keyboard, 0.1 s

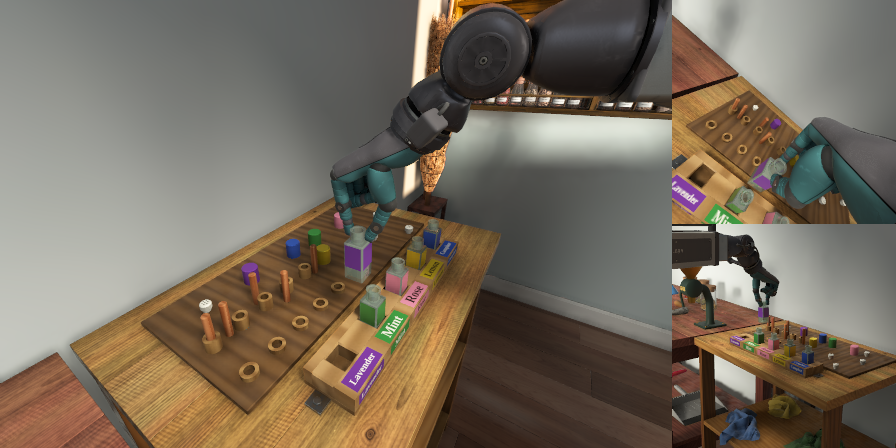R 28 192 357, 0 100 0, -84 0 55, 0, tips 15 34 122, 16 63 122, 7 33 70, -8 29 64, -17 31 57. Camera 367, -1 46 89, 100 2 0

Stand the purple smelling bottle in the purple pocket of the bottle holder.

> a6 f7 s19
